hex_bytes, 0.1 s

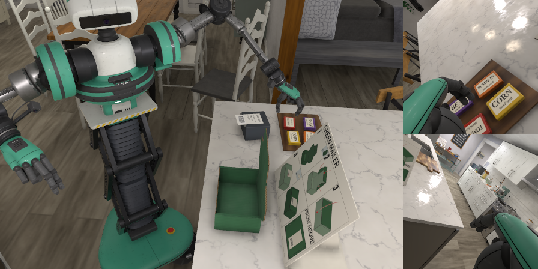R -396 630 605, 27 94 -21, 73 -34 -60, 96, tips 15 -12 123, 23 106 124, 6 106 125, -10 40 67, -21 39 60. L 378 838 1232, 0 100 -1, -97 0 25, 66, tips 15 -6 124, 24 -87 126, 7 -87 125, -10 -40 66, -22 -39 60. Base. Camera 961, 0 62 79, 100 0 0

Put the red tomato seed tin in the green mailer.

8008008008008008000008008008008008008008008008008008008008008008007747D58687F98077C64EE800800800800800800800800800800800800800800800800800800
